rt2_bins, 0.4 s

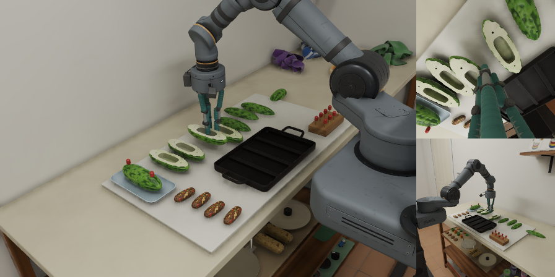R 609 -41 81, 0 -1 -100, 4 -100 1, 19. Base. Camera -132 727 671, 61 -61 -51, -73 -68 -6

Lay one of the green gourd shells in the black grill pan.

0 65 142 136 128 128 128 222 128 128 128
